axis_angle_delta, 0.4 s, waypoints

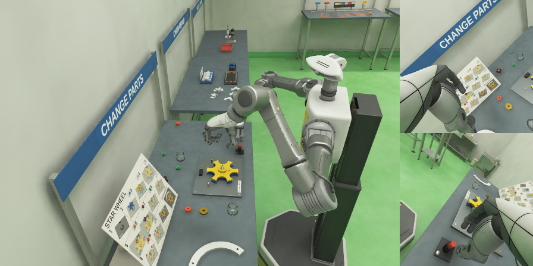R 461 -62 112, -1 3 -100, -16 99 3, 34, tips 14 26 134, 25 75 135, 7 75 135, -11 43 71. L 416 507 474, 0 0 -100, -100 0 0, 33, tips 14 -17 124, 16 -84 126, 6 -47 80, -11 -44 71. Base. Camera 185 1274 1070, 30 -77 -56, -94 -34 -5

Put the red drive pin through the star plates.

right position: 0.0 0.1 -5.6; rotation: -0.97 0.25 -0.07 0.1; gripper: 3.4; thumb: 0.0 0.0 0.0; index: 0.0 0.0 0.0; middle: 0.0 0.0 0.0; ring: 0.0 0.0 0.0
left position: 0.0 0.1 0.0; rotation: 0.58 -0.81 -0.05 0.1; gripper: 3.2; thumb: 0.1 0.0 0.0; index: 0.0 0.0 0.0; middle: 0.0 0.0 -0.1; ring: 0.0 0.0 -0.1
base: 0.0 0.0 0.0
